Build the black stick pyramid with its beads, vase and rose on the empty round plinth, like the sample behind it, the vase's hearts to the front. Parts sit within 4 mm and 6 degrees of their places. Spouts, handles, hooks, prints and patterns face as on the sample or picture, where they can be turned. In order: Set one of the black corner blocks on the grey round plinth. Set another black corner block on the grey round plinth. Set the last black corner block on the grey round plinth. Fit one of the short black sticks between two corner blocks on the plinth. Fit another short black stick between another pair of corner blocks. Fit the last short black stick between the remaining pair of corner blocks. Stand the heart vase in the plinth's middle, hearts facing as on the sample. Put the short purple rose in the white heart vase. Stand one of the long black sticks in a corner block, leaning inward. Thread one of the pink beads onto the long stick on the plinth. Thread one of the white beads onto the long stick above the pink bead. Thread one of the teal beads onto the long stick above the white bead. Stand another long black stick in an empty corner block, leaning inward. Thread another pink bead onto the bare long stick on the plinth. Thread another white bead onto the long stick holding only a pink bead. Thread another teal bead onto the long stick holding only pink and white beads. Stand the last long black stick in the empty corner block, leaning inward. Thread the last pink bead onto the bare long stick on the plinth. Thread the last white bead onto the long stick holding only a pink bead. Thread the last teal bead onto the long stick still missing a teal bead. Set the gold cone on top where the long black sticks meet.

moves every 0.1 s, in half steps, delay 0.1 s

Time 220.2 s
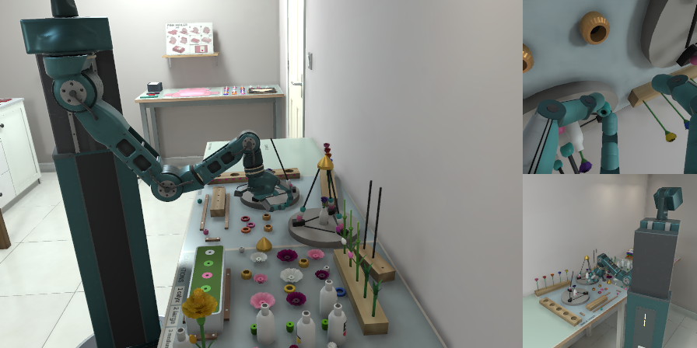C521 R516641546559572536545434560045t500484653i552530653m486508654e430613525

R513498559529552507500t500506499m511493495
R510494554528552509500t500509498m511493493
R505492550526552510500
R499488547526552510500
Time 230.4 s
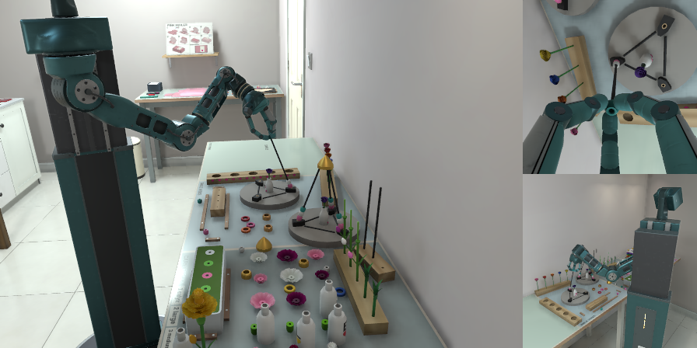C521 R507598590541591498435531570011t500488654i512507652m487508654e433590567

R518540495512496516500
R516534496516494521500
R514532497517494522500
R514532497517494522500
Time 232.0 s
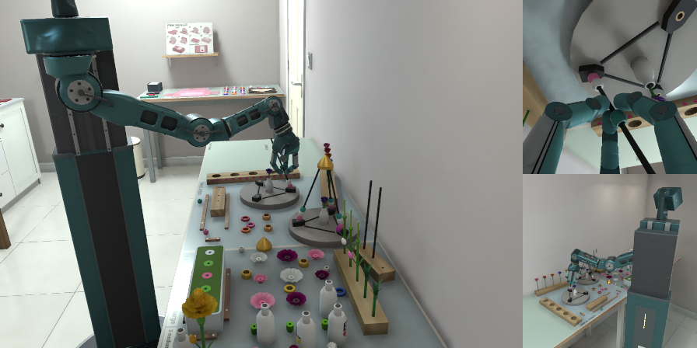C521 R520630589497595532425477562008t500490652i512507653m488507652e450581552

hold
hold
Rt500496500
Rt500491500i505503500m495503500
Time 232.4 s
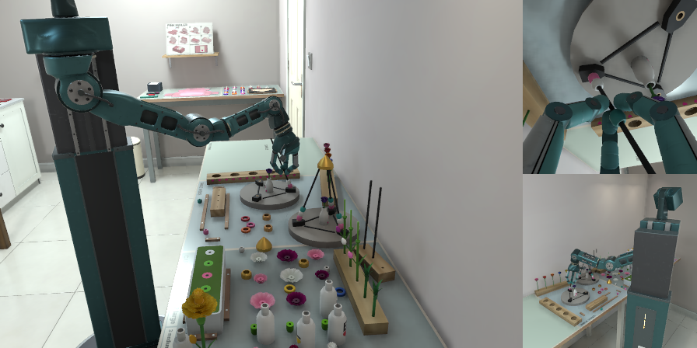C521 R520630589497595532425477562009t500490653i512507653m488507652e450581552

Rt500490500i506503500m494503500
hold
hold
hold
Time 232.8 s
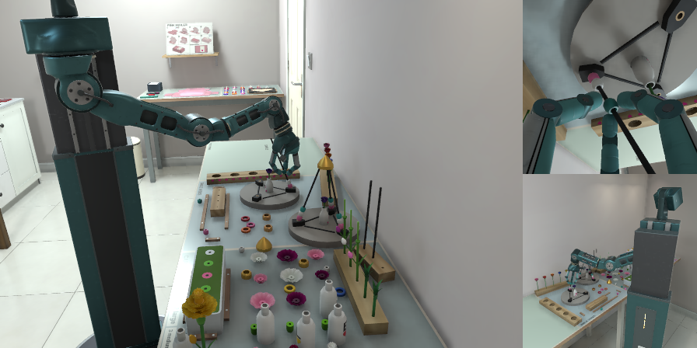C521 R520630589497595532425477562022t500480653i517510653m483510652e450581552

hold
hold
R500494496
R504488491
R510480485
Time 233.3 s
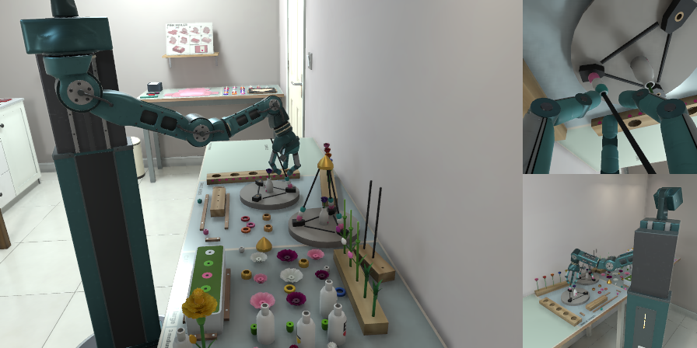C521 R520629589497595532425477562024t500479653i518510653m482510652e450581552

R511474475
R502472451498506501500
R491472427494510501500
R481474412491512500500
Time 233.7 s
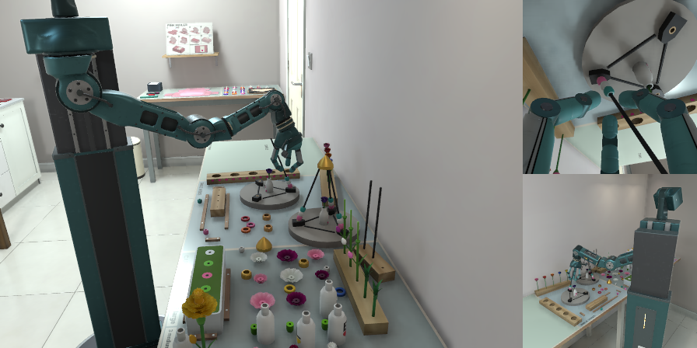C521 R521624581498595531427477564024t500479653i518510653m482510652e451582549

R475476406491514500500
R471480404494514501500
R471480404494514501500
R473480407491512500500
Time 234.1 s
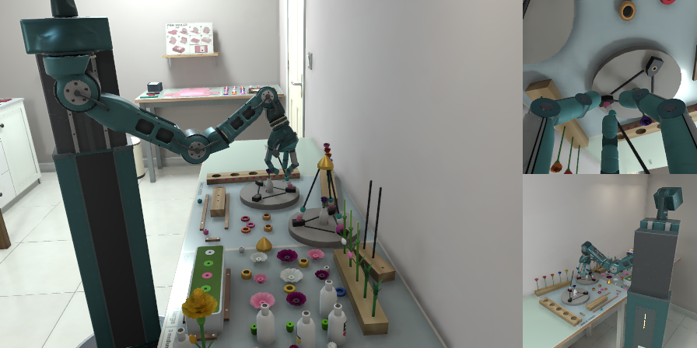C521 R516619560501597526434481572024t500479653i518510653m482510652e449591541

R475482415491512500500
R481486437494510501500
R488490458496506500500
R494494481
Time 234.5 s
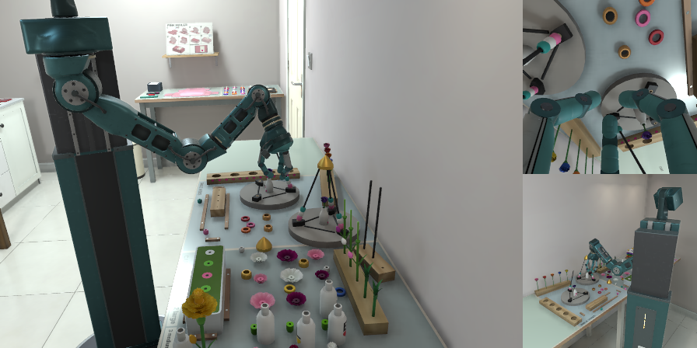C521 R511615544503598521440485578024t500479653i518510653m482510652e447596534

hold
hold
hold
B500500499
B501500493
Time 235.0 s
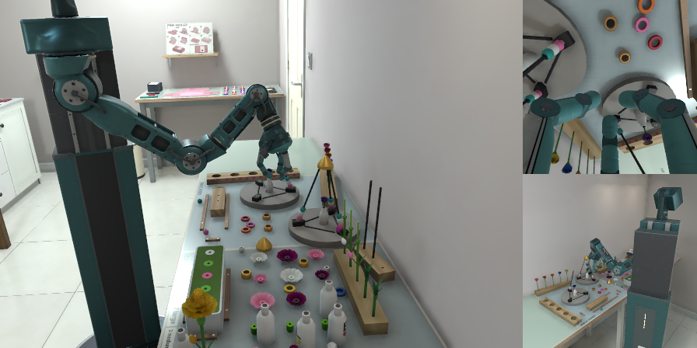C521 R510615542503598520440486579024t500479653i518510653m482510652e447596533

B503500481
R501500497 B505500466
B507500454
B509500444
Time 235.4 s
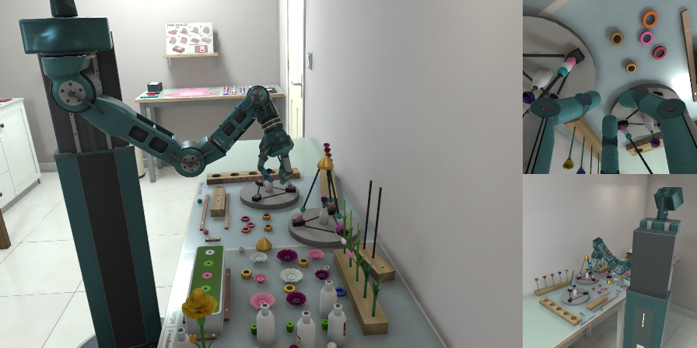C521 R511615532505598520446486583024t500479653i518510653m482510652e447596528

B510499435
R499500498 B511499429
R499500498 B512499426
R499500498 B512499426
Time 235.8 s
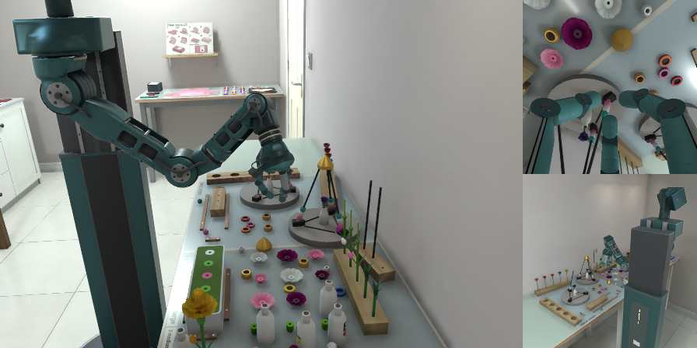C521 R509615500509598519464486592024t500479653i518510653m482510652e445596510

B511499428
B511499432
B510499439
B508500449
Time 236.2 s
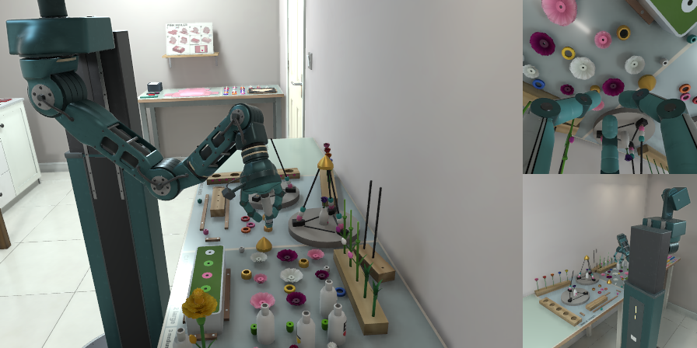C521 R499615467513598516484486598024t500479653i518510653m482510652e439596490

B506500460
B504500472
R502500503 B502500486
R503500505 B502500499
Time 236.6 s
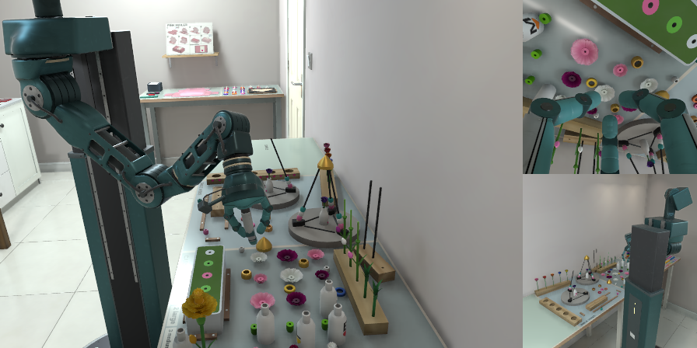C521 R491615451514598515495486599024t500479653i518510653m482510652e433596480

B504500509
B509500518
B514500526
B518500534
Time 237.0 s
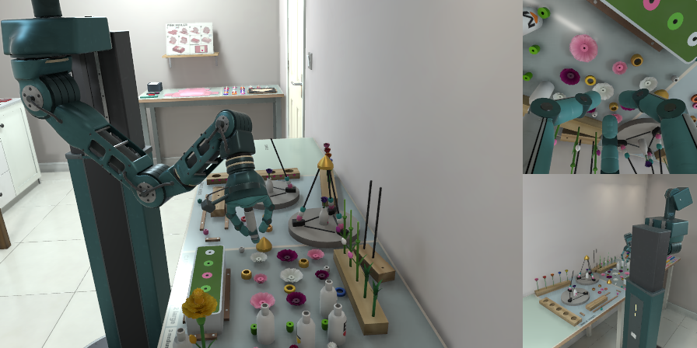C521 R493615453514598515492486599024t500479653i518510653m482510652e434596479

R499500498 B522501542
B526501550
R501500502 B530501556
B533502561
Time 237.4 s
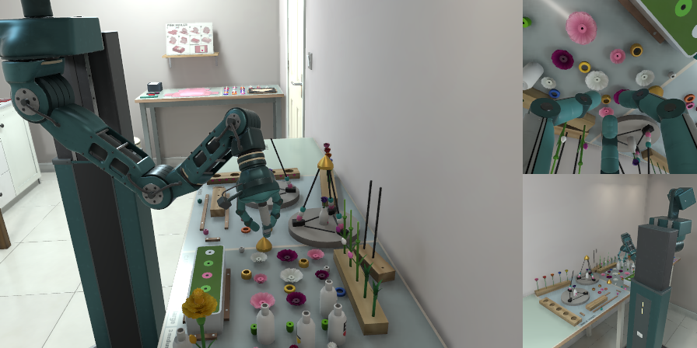C521 R499615460512598517479486597024t500479653i518510653m482510652e437596477

B536502568
B538503572
B540503575
R501500502 B542503578
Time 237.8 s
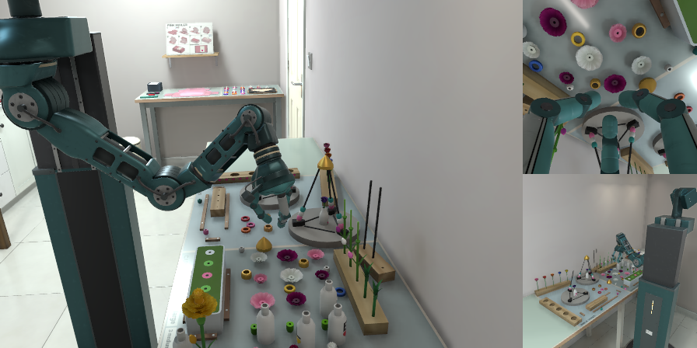C521 R507615471508598519459486590024t500479653i518510653m482510652e442596475

R501500502 B543503580
B544504582
B544504582
B544504580
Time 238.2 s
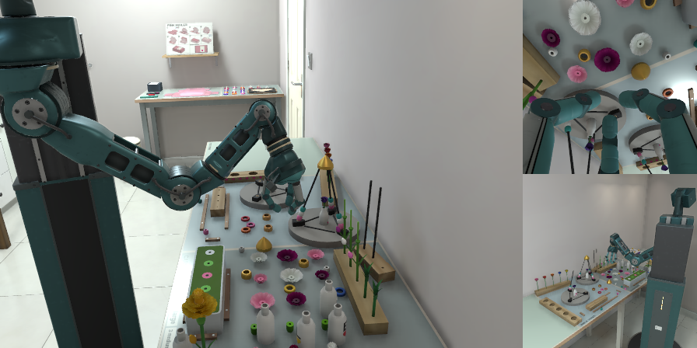C521 R514615486503598520438486577024t500479653i518510653m482510652e449596475

B543504579
B542503577
B540503573
B538503570
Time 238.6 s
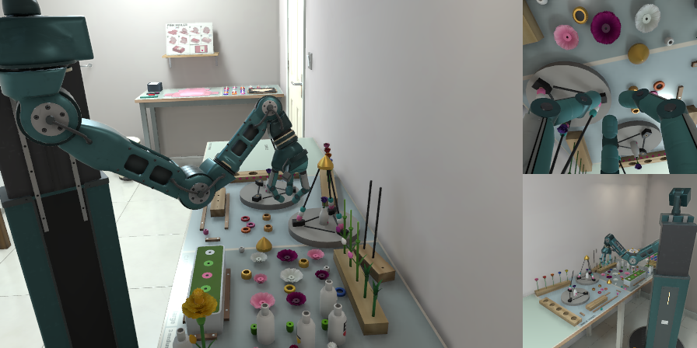C521 R516615502498598520421486560024t500479653i518510653m482510652e457596475

B536503566
B533503560
R500500500 B529502554
B525502546
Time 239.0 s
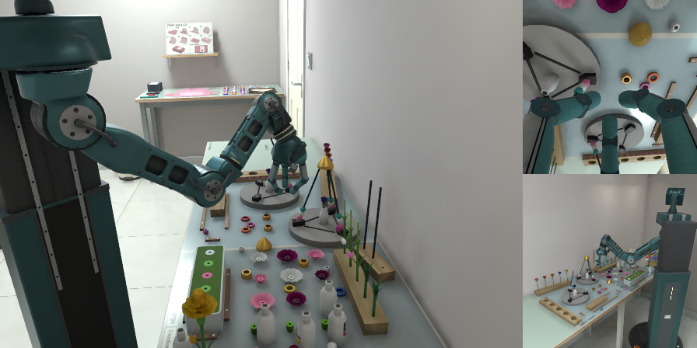C521 R515615515494598520411486543024t500479653i518510653m482510652e462596477

B522502540
B518501533
R500500500 B514501525
B510501518
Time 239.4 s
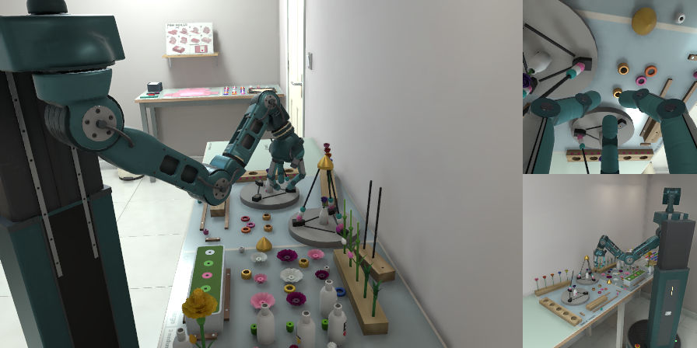C521 R514615522492598519407486533024t500479653i518510653m482510652e466596479

R499500498 B505501511
R499498498
hold
hold
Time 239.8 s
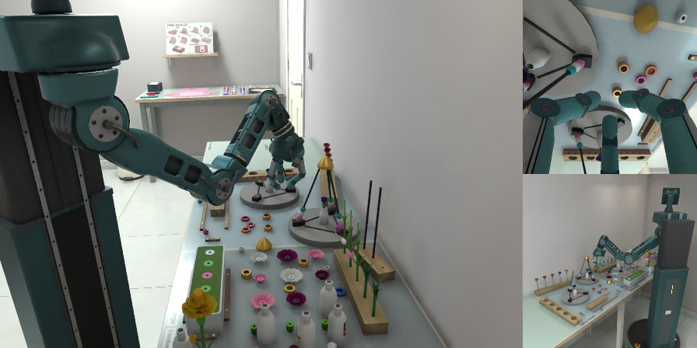C521 R514615523491598519406486531024t500479653i518510653m482510652e467596479

hold
hold
hold
R500500500
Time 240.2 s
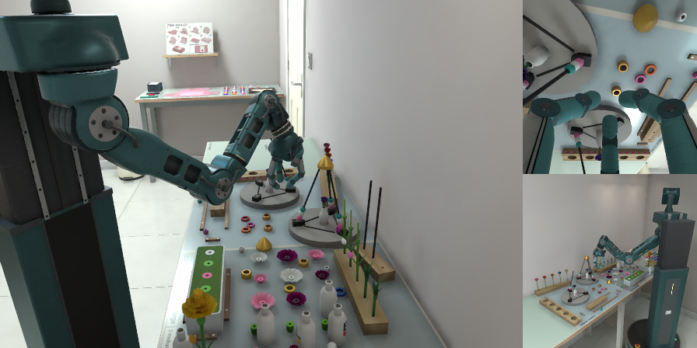C521 R513615524491598519406486530024t500479653i518510653m482510652e467596479

hold
hold
R510494490499502498500t500501500i499499500 B500500500
R523486480496502497500m501499500
R541474463495504496500
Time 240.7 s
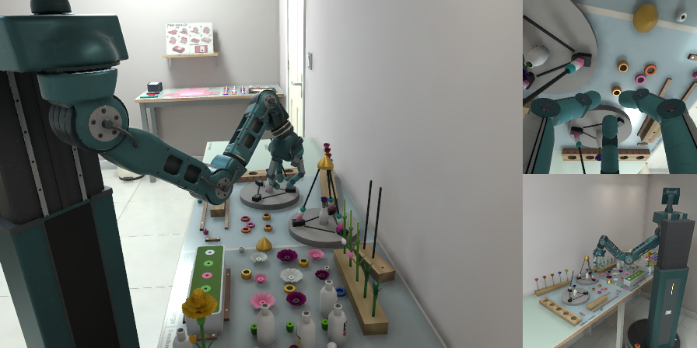C521 R514615523492598518406486531024t500479653i518510653m482510652e467596479

R556464448493508492500
R564458439492510493500
R568454437492510493500
R569452438493512495500
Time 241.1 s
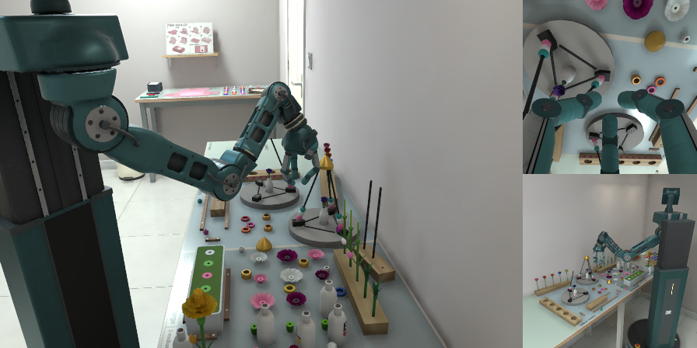C521 R525607513497599514407492536022t500480653i517510653m483510652e474592477

R568452441492514498500
R570448445493518499500
R571446446494518501500
R571444446492518502500
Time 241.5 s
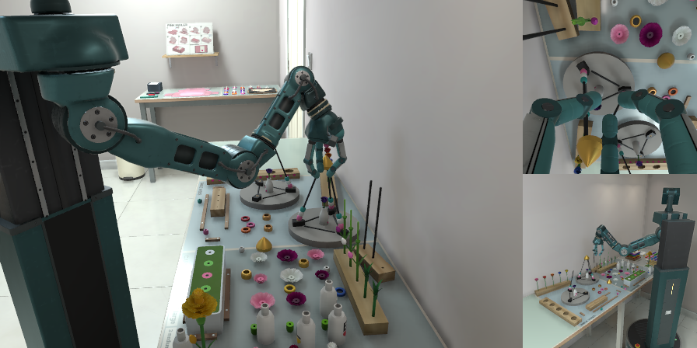C521 R540597500500600508411496546022t500480653i517510653m483510652e484582474

R571444446494520501500
R568444446496520500500
R567446444495518498500
R563446444495518498500
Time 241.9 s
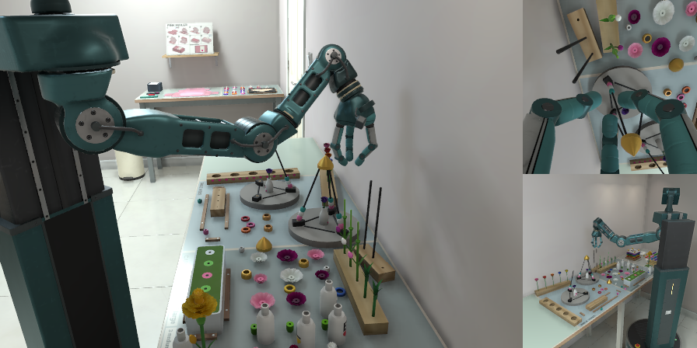C521 R556585488499600504419497559022t500480653i517510653m483510652e495564469

R555452446496516497500
R543472458496512497500
R528494473497510499500
R514502488
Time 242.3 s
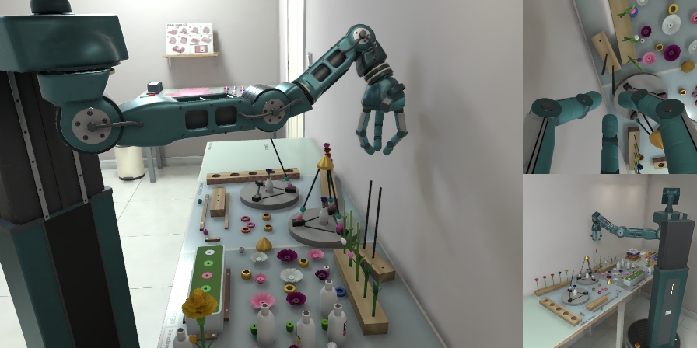C521 R568575476500600501426499568022t500480653i517510653m483510652e501546464

R505502497499502498500
hold
hold
R500514500
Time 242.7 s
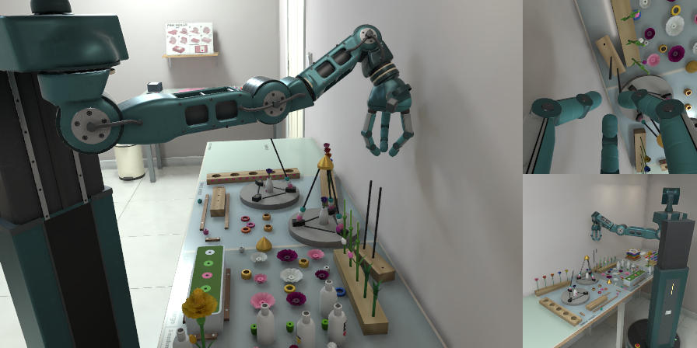C521 R570576475500600500428500570022t500480653i517510653m483510652e501543463

R498532501
R498554501
R498570501
R498578501
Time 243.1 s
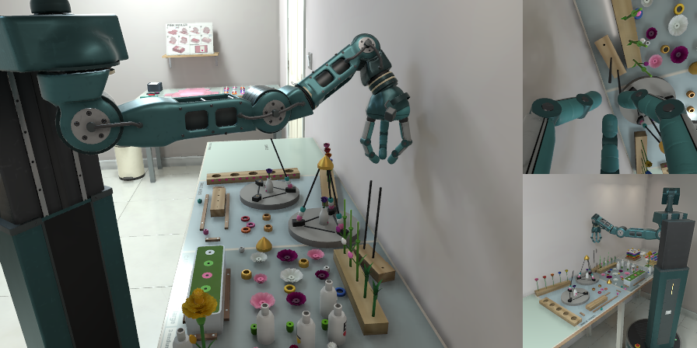C521 R570582475500600500428500570022t500480653i517510653m483510652e501549463

R497578502
R498576501
R500576500
R499576498
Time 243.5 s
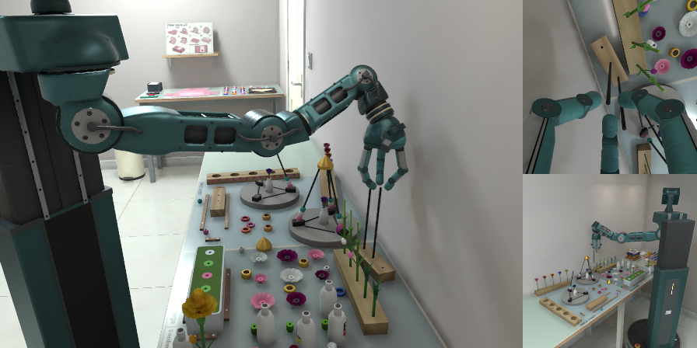C521 R569599475500600500428500570022t500480653i517510653m483510652e499562463

R499570498
R500554500
R500536500
R498518501
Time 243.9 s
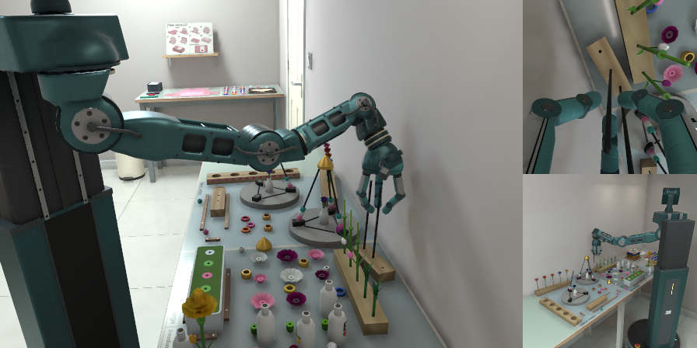C521 R569614475500600500428500570022t500480653i517510653m483510652e497569462

R500504500
hold
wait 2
Rt500503500i497498500m502499500
Rt500505500i495497500m504498500
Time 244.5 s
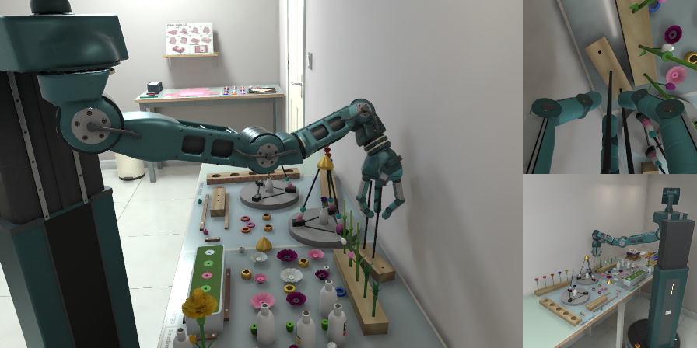C521 R569616475500600500428500570022t500480653i517510653m483510652e497570462

Rt500505500
Rt500505500i495497500m504497500
Rt500505500i495497500m504497500
Rt500505500i495497500m504497500
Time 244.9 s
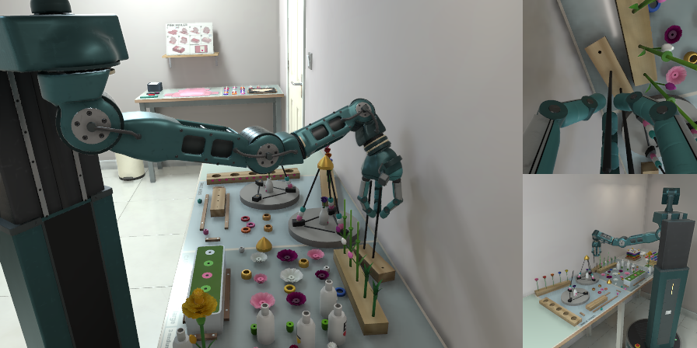C521 R569616475500600500428500570011t500486653i511507653m487507653e497570462

Rt500505500i495497500m505497500
Rt500505500i495497500m505497500
Rt500501499i498499499m501499499
Rt500505497i493496495m506496496
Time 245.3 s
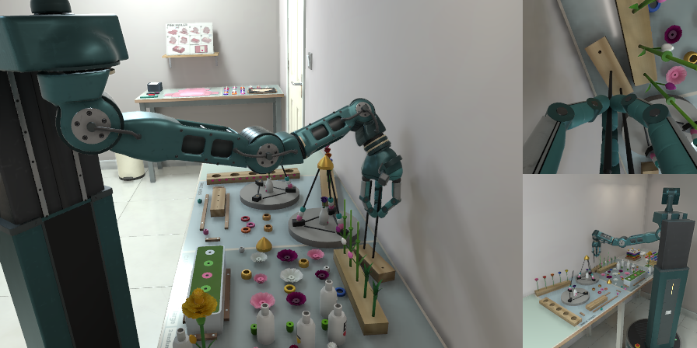C521 R569616475500600500428500570002t500491653i508504654m491505654e497570462

Rt500509494i488493491m511493492
Rt500511494i485492490m514492491
Ri487492491
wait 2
R500484500
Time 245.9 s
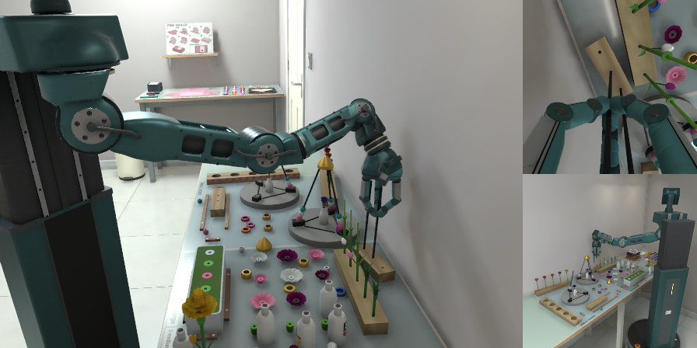C521 R569616475500600500428500570000t500492652i506503652m491505652e497570462

R500466500
R500448500
R497438499500498500500
R496432497504488500500
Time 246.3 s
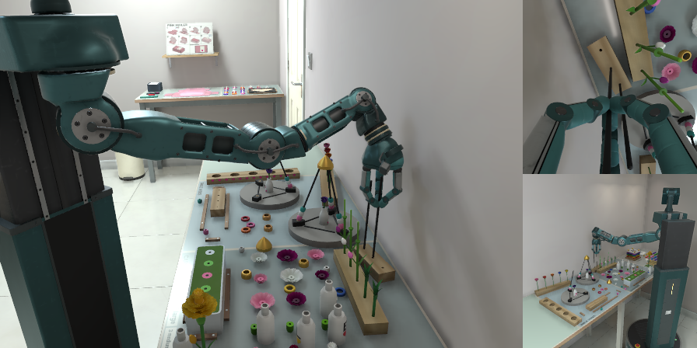C521 R569608475500600500428500570000t500492652i506503652m491505652e498567462

R492434498510476501500
R486436496512470500500
R483436494512470500500
R481434495512468500500
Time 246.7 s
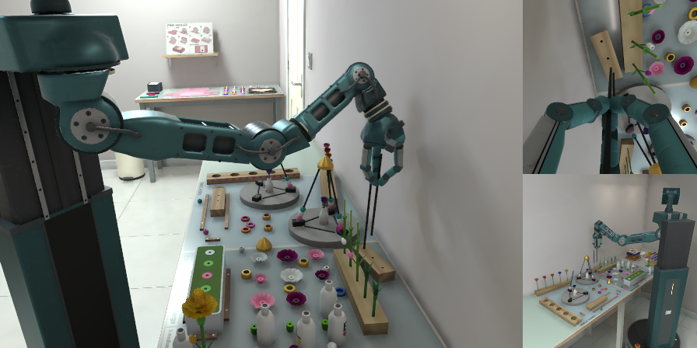C521 R567593475500600507417496556000t500492652i506503652m491505652e499567460

R481434495512468498500
R480434497512468498500
R478436498513468499500
R479440507515470498500
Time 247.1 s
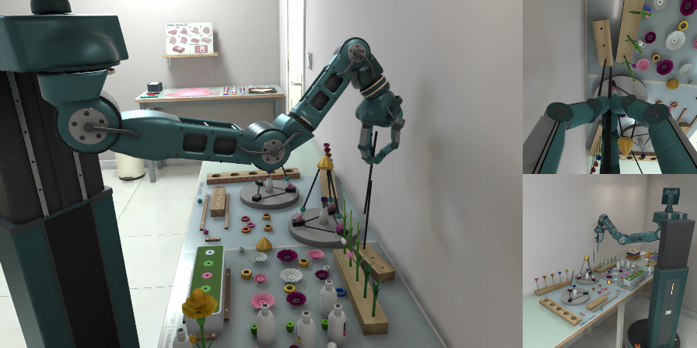C521 R563579474499599516406494533000t500492652i506503652m491505652e500566456

R478446517515470498500
R476448527517470497500i488493493m514491491
R476452532517470497500
R476454532517472497500
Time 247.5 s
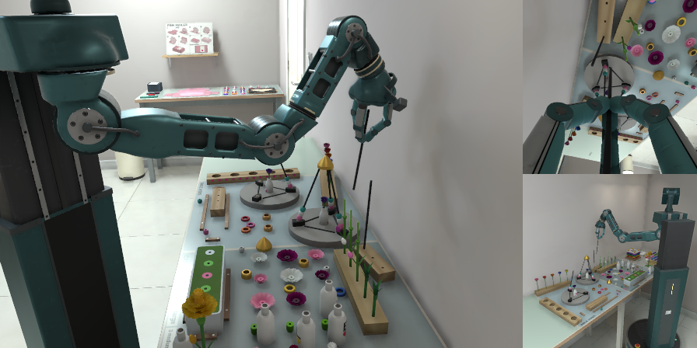C521 R558567479496596526401493510000t500492652i506504652m491505652e502562454

R477460529514474497500
R482470521511482499500
R489482513506488499500
R494492506504494500500
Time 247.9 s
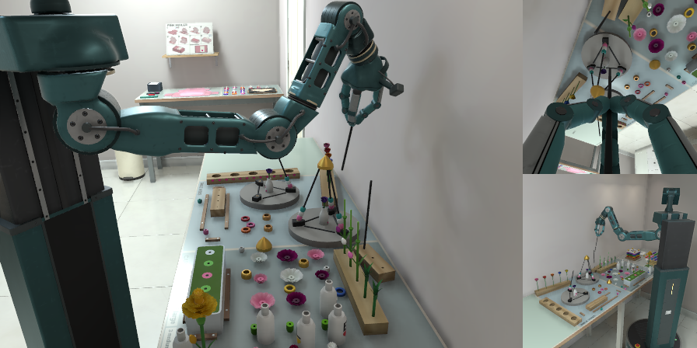C521 R553559485493594534400495493000t500492652i506504652m491505652e503558453

hold
hold
hold
B496500494
B488500483
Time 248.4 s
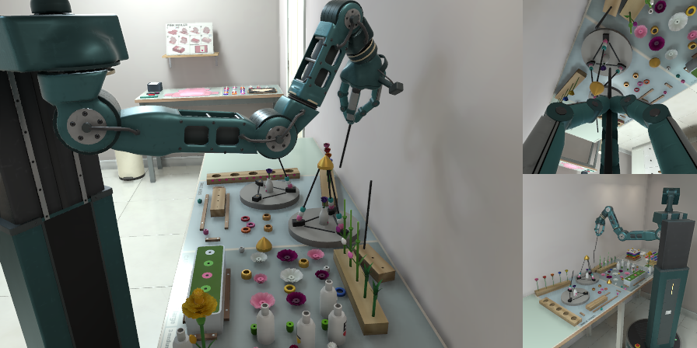C521 R553559485493593535401495491000t500492652i506504652m491505652e503558453

B479501470
R494496501 B471501459
B465501451
R497498499 B459502442
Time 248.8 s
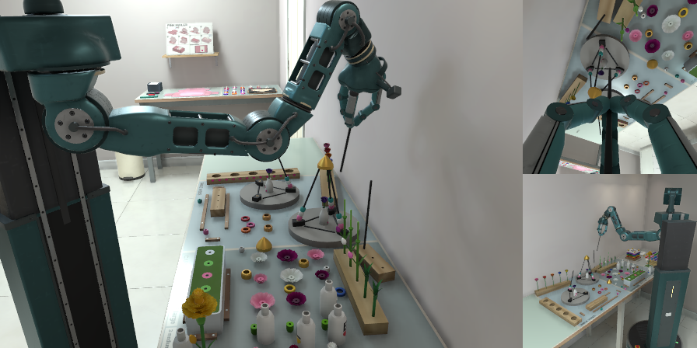C521 R550559477495593536400495500000t500492652i506504652m491505652e497558449

B454503433
B450503428
B448503427
B447504424
